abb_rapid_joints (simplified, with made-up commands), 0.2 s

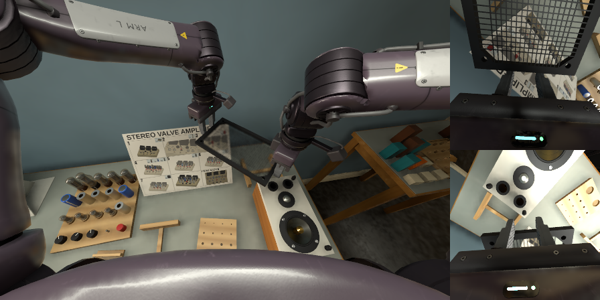R joints 136 43 -120 130 -74 28 119, 365 -167 1119, -2 -3 -100, -80 60 0, 36. L joints 127 10 -127 85 -65 38 36, 533 64 1122, 1 2 -100, -81 59 0, 36. Torso joints 804. Base. Head 0 52. Camera 131 0 1508, 61 0 -79, 0 -100 0
T_ROB_R: MoveAbsJ [136.2,42.6,-119.8,129.9,-73.7,28.0,118.7], v10, fine, tool0;
T_ROB_R: g_MoveTo 35.9;
T_ROB_L: MoveAbsJ [127.2,9.6,-126.6,85.2,-65.2,37.6,35.7], v10, fine, tool0;
T_ROB_L: g_MoveTo 36.4;
Set_torso [804.5];
Set_base [0.0,0.0,0.0];
Set_head [0.0,51.9];

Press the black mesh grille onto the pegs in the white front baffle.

T_ROB_R: MoveAbsJ [135.2,40.7,-116.6,131.0,-71.8,28.1,126.6], v150, fine, tool0;
T_ROB_R: g_MoveTo 35.5;
T_ROB_L: MoveAbsJ [127.2,10.3,-126.3,86.1,-64.0,38.4,33.2], v20, fine, tool0;
T_ROB_L: g_MoveTo 36.1;
Set_head [-0.2,51.8];
